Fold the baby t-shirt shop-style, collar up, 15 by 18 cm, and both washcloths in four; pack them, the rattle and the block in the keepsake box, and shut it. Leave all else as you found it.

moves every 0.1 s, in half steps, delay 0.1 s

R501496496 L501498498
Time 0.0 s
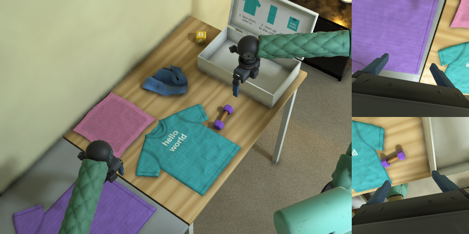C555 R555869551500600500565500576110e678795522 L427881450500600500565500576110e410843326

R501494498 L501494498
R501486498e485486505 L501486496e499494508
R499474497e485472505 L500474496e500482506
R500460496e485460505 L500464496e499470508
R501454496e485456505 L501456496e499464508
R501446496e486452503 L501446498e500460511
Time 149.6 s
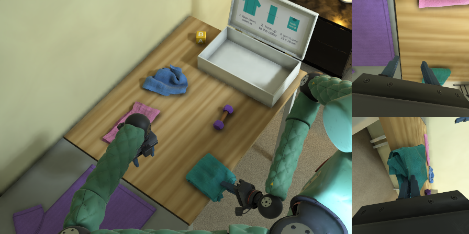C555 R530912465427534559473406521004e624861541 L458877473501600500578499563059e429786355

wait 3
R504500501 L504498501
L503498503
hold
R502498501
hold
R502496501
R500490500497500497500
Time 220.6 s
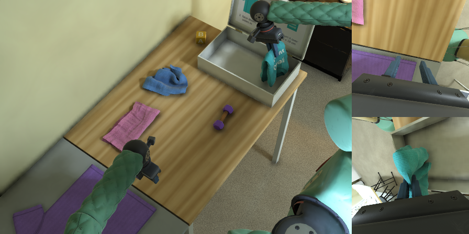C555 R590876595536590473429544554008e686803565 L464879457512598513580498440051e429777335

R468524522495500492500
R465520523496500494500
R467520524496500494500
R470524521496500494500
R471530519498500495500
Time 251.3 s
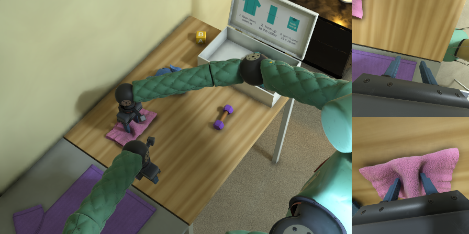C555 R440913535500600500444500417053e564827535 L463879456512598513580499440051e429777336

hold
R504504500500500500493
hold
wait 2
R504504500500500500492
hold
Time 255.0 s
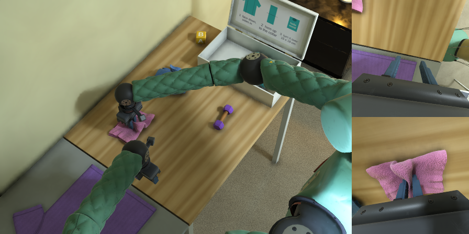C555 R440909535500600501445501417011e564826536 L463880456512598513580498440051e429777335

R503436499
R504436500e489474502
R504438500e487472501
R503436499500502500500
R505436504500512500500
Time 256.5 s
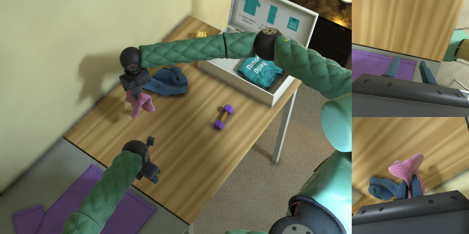C555 R452874549500600501407500463011e578811552 L463879456512598513580498440051e429777335

R540482541500538500500e518502509
R542486542500536500500e520504510
R542488542500536500500e524504509
R542490542500534500500
R537492538500528500500
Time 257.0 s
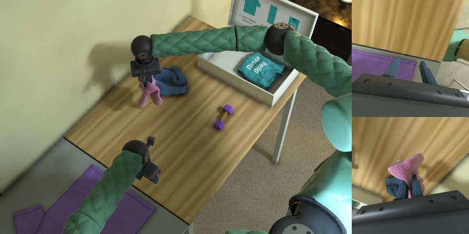C555 R461871560500600501400500491011e589811558 L463879456512598513580498440051e429777335

R528494528500520500500
R519496516500512500500
R512496509500508500500
R506496502
hold
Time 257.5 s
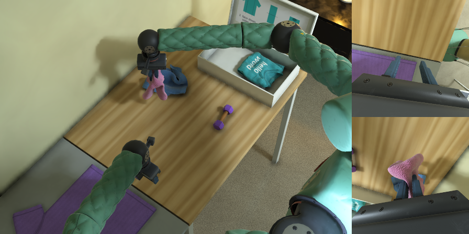C555 R465871564500600500400500502011e593811559 L463879456512598513580498440051e429777335

hold
hold
hold
hold
hold
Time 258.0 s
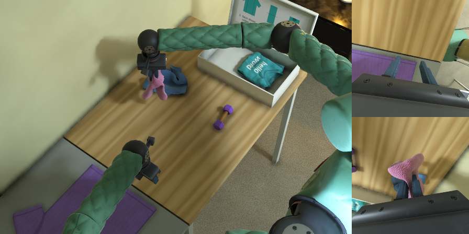C555 R465871564500600501400500502011e593811559 L463879456512598513580498440051e429777335

hold
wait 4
R508496507500504500500
R512492518501506503500
R522488537502512505500
R531486553503518508500
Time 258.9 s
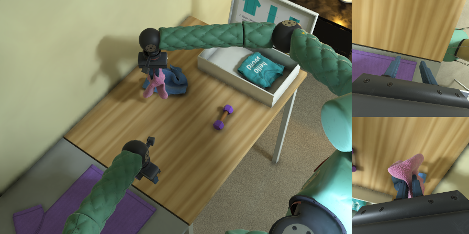C555 R467870567499600501400499505011e595811561 L463880456512598513580498440051e429777335

R540486569503524510500
R544486575503526510500e534496513
R546486576505528510500
R546484576505528510500
R547488576505528510500
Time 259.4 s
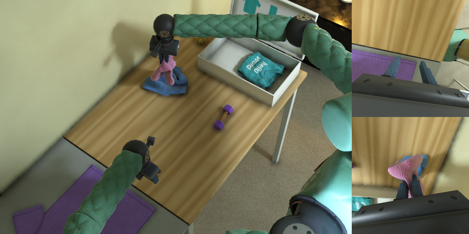C555 R477867587491599506405490528011e609810566 L464879456512598513580499440051e429777335

R547490576505526510500
R549492577505528510500
R549492577505528510500e532500506
R550494575506522513500e534498507
R551496572506518513500
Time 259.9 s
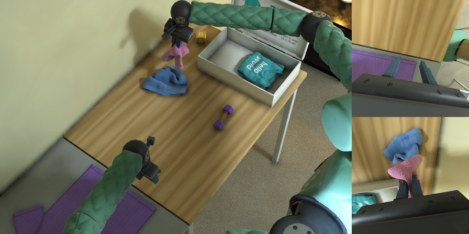C555 R490866607484598513415479548011e623809569 L464879457512598513580498440051e429777335

R554498570508514514500
R554500570508510514500
R554500570508508514500
R554502570508508514500
R550506569509508516500
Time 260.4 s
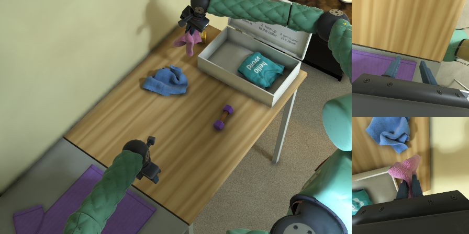C555 R504867626474594520422467554011e638810570 L464879457512598513580499440051e429777335

R551506573509508516500e525504501
R545510571509506514500e515506499
R538514573510504513500
R527530558510502513500
R518540541508500512500
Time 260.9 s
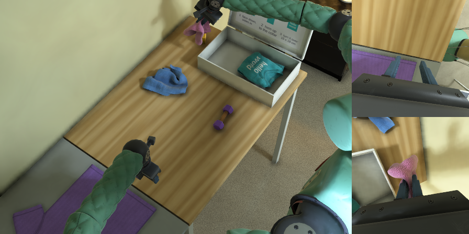C555 R514871645464589528429454554010e646811570 L464879457512598513580499440051e429777335

R510548519507500509500
R505544504
R502534494
R502518494
R501506496
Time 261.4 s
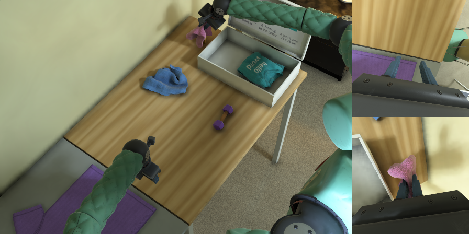C555 R516883648461587530431450552010e647816568 L464879457512598513580498440051e429777335

R501498498501500503500
hold
R501496496
R500496496
hold
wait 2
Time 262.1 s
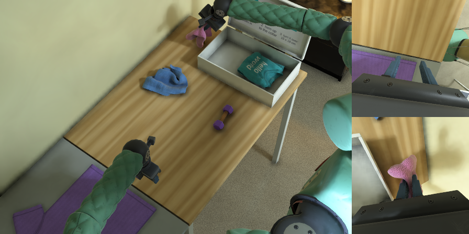C555 R516883648460586530431450552010e648817568 L464879457512598513580498440051e429777335

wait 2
R498496493499504502500
R496498488497508503500
R493502478493516506500
R494506472490524509500
R496506471489528511500
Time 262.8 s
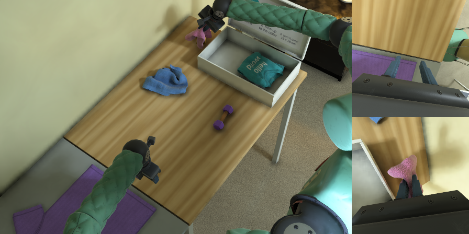C555 R515884645460587530437450560010e648818567 L464879457512598513580498440051e429777335

R504506474487528510500
R517506479491518507500
R528506483497506503500e511500500
R536504486502498501500e517498500
R536504486503496499500
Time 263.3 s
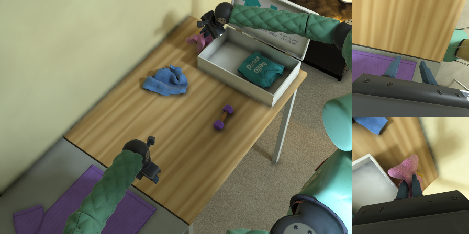C555 R519887640460586531449451571010e655818567 L464879457512598513580498440051e429777335

R536504486503494497500
R535504488503490497500
R536502490506486496500
R536500490508484495500
R536504486509482493500
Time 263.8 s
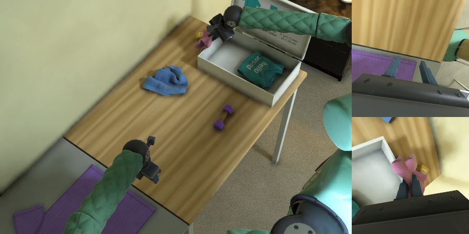C555 R528889638460586531442450564010e664817566 L464879457512598513580498440051e429777335

R536508484507482492500
R531514482505486493500
R524516483504490495500
R514514486503492497500
R508506490
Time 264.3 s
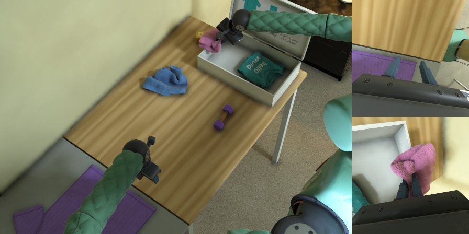C555 R536892634460586530432450553010e671816565 L464879457512598513580498440051e429777335

R505502493503496499500
hold
hold
hold
hold
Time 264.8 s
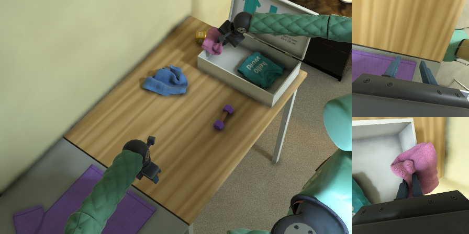C555 R536893633460586531431450552010e671816565 L464879457512598513580498440051e429777335

hold
R500496496
R498494495
hold
hold
R501496496
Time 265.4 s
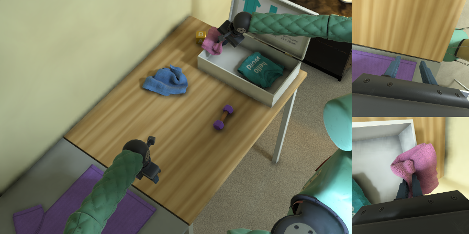C555 R536893633460586531431450552010e671816565 L464879457512598513580498440051e429777335

hold
R501498496
R503502497
R506508496
R509514493
R510518491502500501500
R512520492503500503500
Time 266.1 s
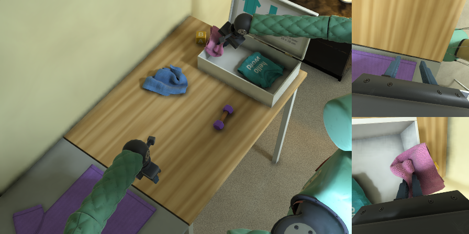C555 R537896632460586531431450552010e672817565 L464879457512598513580498440051e429777335

R512522492
R513524490
R509524488501500503500
R511522489503500503500
R513520488
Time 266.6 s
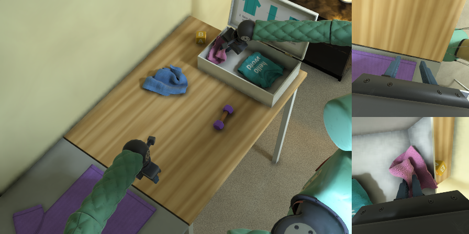C555 R540903631458585532432448552010e675819563 L464879457512598513580498440051e429777335

R517518485504498501500
R517514483503498503500
R521512480503500503500
R522508481503500503500
R522504481
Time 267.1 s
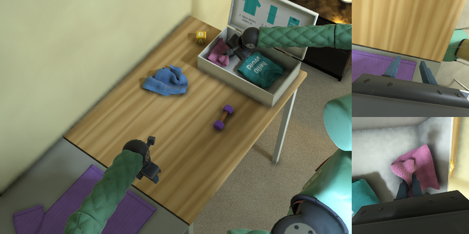C555 R545908627456584533433445550010e680820562 L464879457512598513580498440051e429777335

R520502482
R516500487502500501500
R510498491
hold
hold
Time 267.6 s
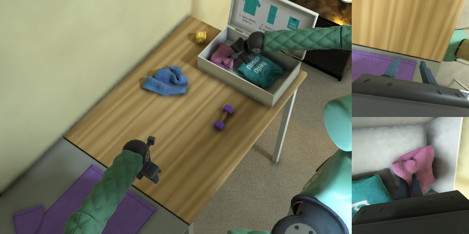C555 R549909624455583534434444550010e684819561 L464879457512598513580498440051e429777335

hold
R501498498500500500510
R501498498500500500506
hold
hold
R501496498500500500507
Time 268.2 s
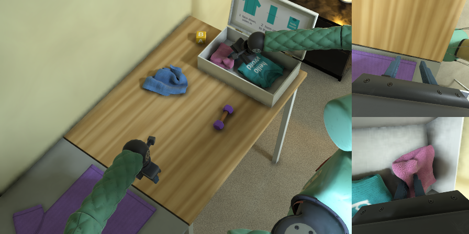C555 R549909624455583534434444550017e684819561 L464879457512598513580498440051e429777335

hold
hold
R499496497500500500497
hold
hold
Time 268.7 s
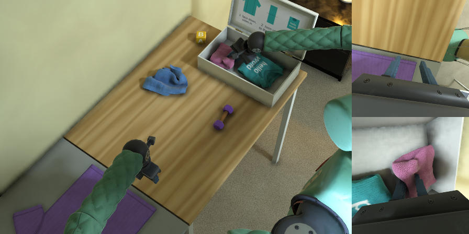C555 R549909624455583534434444550022e684819561 L464879457512598513580498440051e429777335

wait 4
R503494497501500498503
R507492494
R511490489499500497500
R517488485
R520484482497500497500e503488503
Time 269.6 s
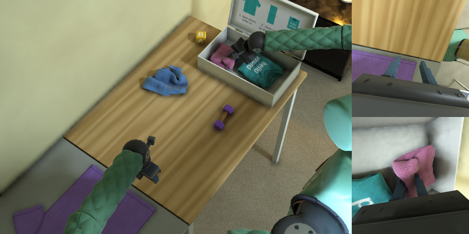C555 R550908623457584534433445550025e686817561 L464879457512598513580498440051e429777335

R523482479496500494500
R525478480494500493500
R523478479494500493500
R520474482492500488507
R513466488488500482500
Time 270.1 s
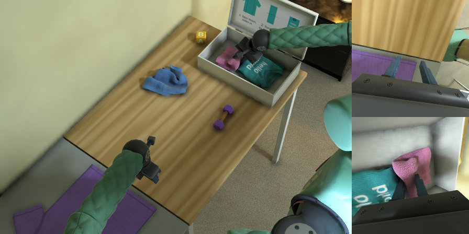C555 R556904619461587530431451553025e690812561 L464879457512598513580499440051e429777335

R503454493485500479519
R490444498482500476500
R480440501480500473518
R473438504479500472500
R460436508479500472521
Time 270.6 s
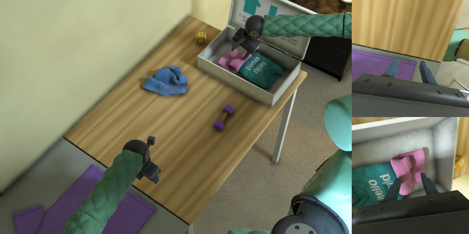C555 R555892618481597515423475558062e679810565 L464879457512598513580498440051e429777335

R449440516480500473500
R446452518485500479508
R456468513489500485500
R474482507495500492500
hold
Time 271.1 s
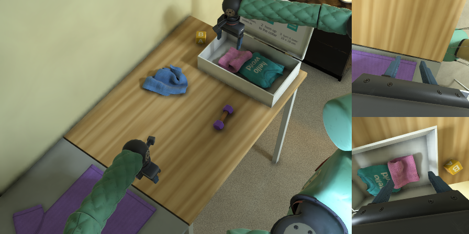C555 R543881622499600500420499560090e658810569 L464880457512598513580498440051e429777335

hold
hold
hold
R499496497
hold
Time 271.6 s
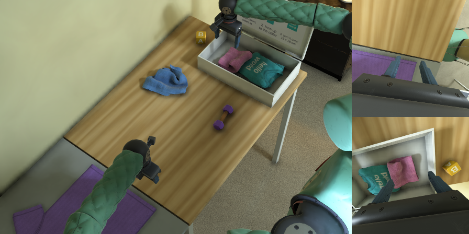C555 R542880623500600501420499560090e658810569 L464879457512598513580499440051e429777335

R501496498500508500500e478502502
R503496497500516500496e482500502
R508498497500526500500
R510500495500534500494
R510502495500538500500
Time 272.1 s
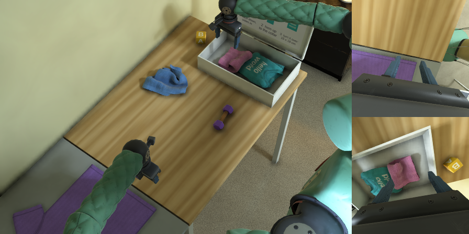C555 R543881623500600500430500571084e659810569 L464879457512598513580498440051e429777335

R510504495500538500500
R510506495500538500500
R510506495500540500496
R510508495500540500500
R511512494500540500500
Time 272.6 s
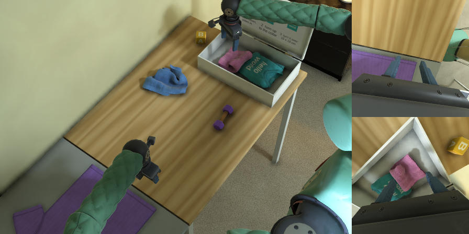C555 R546883622500600500459500591080e661812569 L464879457512598513580498440051e429777335

R511512494500538500500
R510510495500538500496
R510512495500538500500e488512498
R511516494502540501500e490510498
R511514494502538501500
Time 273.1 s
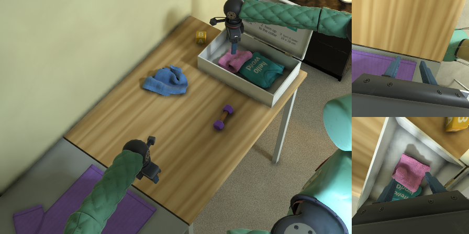C555 R548887621500600500493500600076e663813568 L464879457512598513580498440051e429777335

R513514494500538500495
R513514494500538500500
R514516492500540500500
R514520492500538500500
R516522493500540500497
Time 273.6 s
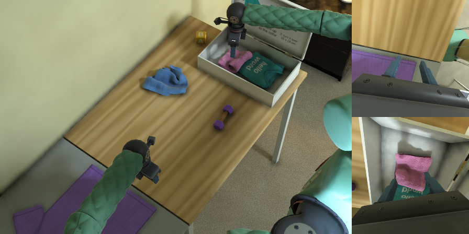C555 R552892620500600500529500596071e666816566 L464879457512598513580498440051e429777335

R516526491500540500500
R516528491500538500500
R511528494502530501500
R506528496502522501500
R501528496500512500500e477516498
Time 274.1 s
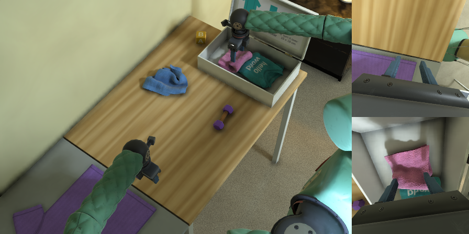C555 R555901619500600501557499582068e668819565 L464879457512598513580499440051e429777335

R501528498e475514499
R501528498
R501528498
R499522497
R501518498
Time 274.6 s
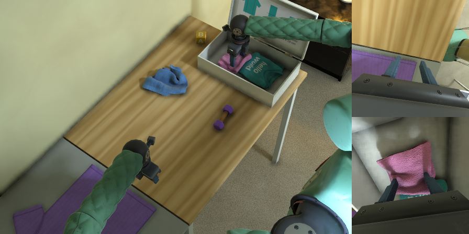C555 R555908619500600500560500580068e666822564 L464879457512598513580498440051e429777335

R500514500
R496512505
R490510509
R486510514
R483510517
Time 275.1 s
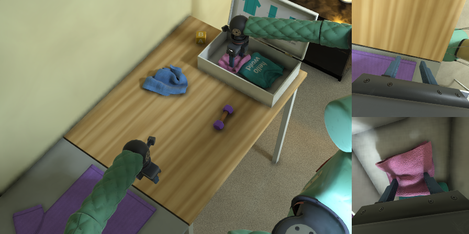C555 R554909621499600500560501580068e662823564 L464879457512598513580499440051e429777336

R483506517
R485506518
R485506518
R488506515
R491506512
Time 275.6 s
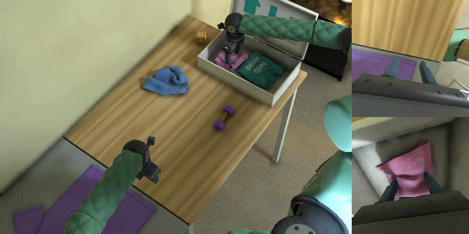C555 R549909626500600499560501580068e656824565 L464879457512598513580499440051e429777336

R495496507
R499482502
R501464498
R501446498502500501497
R499426497e494474510
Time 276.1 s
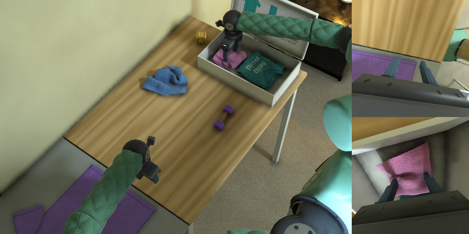C555 R548905627500600500560500580068e657822565 L464880457512598513580498440051e429777335

R496418494502500501493
R484414492
R476418491
R476436491
R483458493
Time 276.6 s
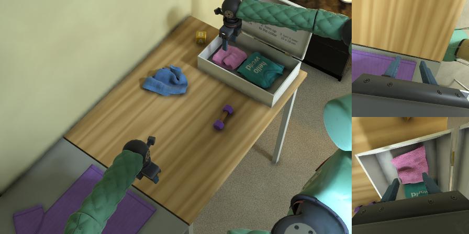C555 R544884626500600501560500580061e657815568 L464879457512598513580499440051e429777335

R491476495
hold
R501496496
hold
R499496497500500500497
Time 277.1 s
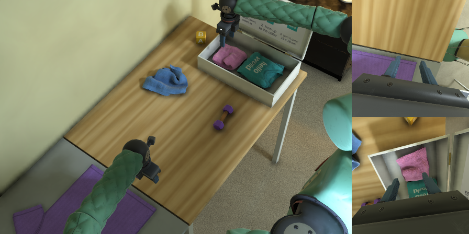C555 R543882625500600501560500580061e657814568 L464879457512598513580499440051e429777335

R491494496501496498500
R481490495501490498496
R462486492500480500500
R446484490500470500496
R436484488500464500500
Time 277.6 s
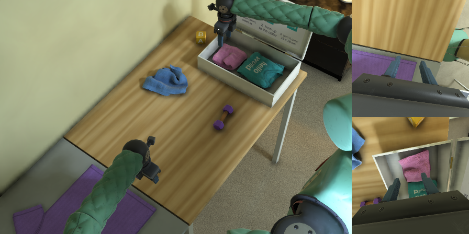C555 R537880625500600500551500586052e650814569 L464879457512598513580498440051e429777335

R434486487500462500497
R435488490500462500500e416498500
R436490488500462500497
R436492488502462501500
R437496486502462501500
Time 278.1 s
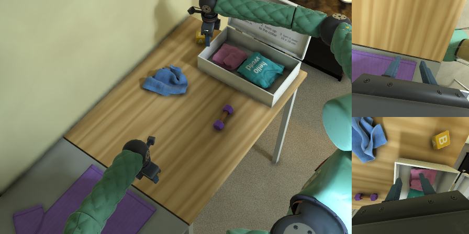C555 R520878622500600500519500598046e634814569 L464879457512598513580498440051e429777335

R434496487500462500500
R436498488498462499495
R432504486496462499500
R427508489494462498500
R425516488494462498500
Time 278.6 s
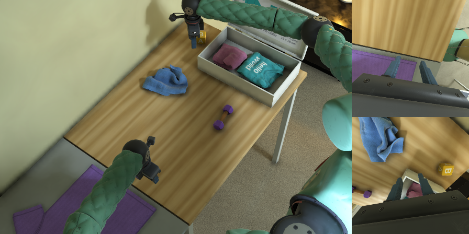C555 R501879620501600498483502599041e613814565 L464879457512598513580498440051e429777335

R430522488494464498496
R436526488496464499500
R443530486496462499500
R458538486494464498500
R473540487494468498497
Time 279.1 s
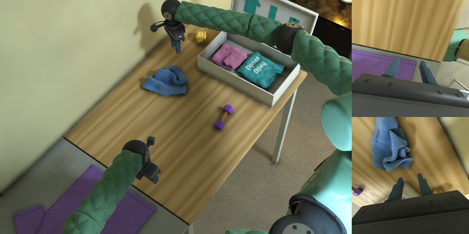C555 R484887617505600493451508587037e590814557 L463879457512598513580498440051e429777335

R487544490498480499500
R495544492
R502536494
R504524495
R505510498
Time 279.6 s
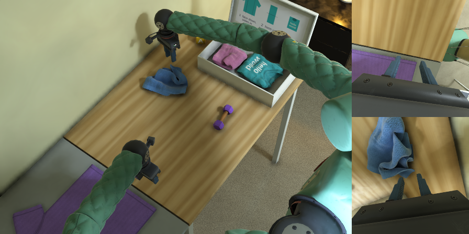C555 R481898615507599492441510580034e584818553 L463879456512598513580498440051e429776335

hold
hold
R501506496
R503518497
R504530495
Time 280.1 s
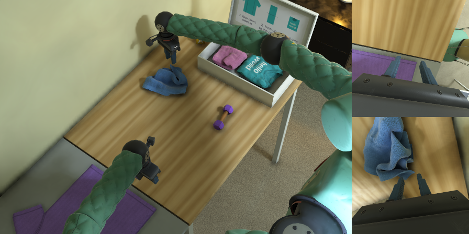C555 R480901615507599492441510580034e583819552 L463879456512598513580499440051e429777335

R504536495
R504536495
R506528496
R506520496
R506516496
